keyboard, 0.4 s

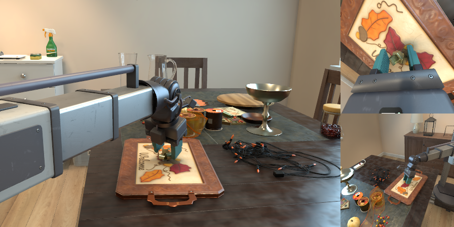R 1 306 832, 8 91 41, 86 15 -49, 44. Camera 1112, 1 24 97, 100 -2 0

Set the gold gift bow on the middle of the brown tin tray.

> z20
